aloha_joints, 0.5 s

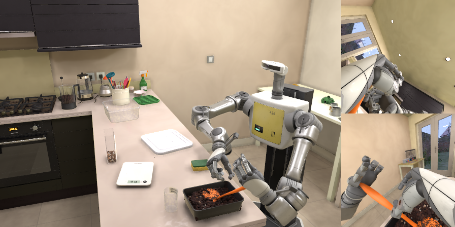R joints 89 16 -79 76 29 -34 121, 733 298 156, 9 77 -63, 97 9 24, 20, tips 16 25 122, 17 76 123, 7 47 80, -11 43 71. L joints 46 20 41 76 115 -78 24, 702 341 261, -24 -87 44, -88 0 -48, 0, tips 19 -50 128, 26 -57 135, 6 -50 133, -11 -55 131. Torso joints 641. Base. Camera 1443 986 791, -51 -79 -34, -84 55 -2
[0.796, 0.354, 0.722, 1.320, 2.014, -1.359, 0.420, 0.00, 0.019, -0.050, 0.128, 0.026, -0.057, 0.135, 0.006, -0.050, 0.133, -0.011, -0.055, 0.131, 1.560, 0.275, -1.382, 1.326, 0.504, -0.588, 2.115, 0.19, 0.016, 0.025, 0.122, 0.017, 0.076, 0.123, 0.007, 0.047, 0.080, -0.011, 0.043, 0.071, 0.641, 0.000, 0.000, 0.000]

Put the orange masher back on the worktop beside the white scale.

[0.797, 0.354, 0.722, 1.321, 2.014, -1.358, 0.420, 0.00, 0.020, -0.054, 0.126, 0.024, -0.050, 0.133, 0.006, -0.049, 0.133, -0.011, -0.056, 0.131, 1.731, 0.266, -1.538, 1.272, 1.073, -0.579, 1.898, 0.21, 0.015, 0.024, 0.122, 0.017, 0.077, 0.124, 0.007, 0.047, 0.081, -0.011, 0.043, 0.071, 0.641, 0.000, 0.000, 0.000]
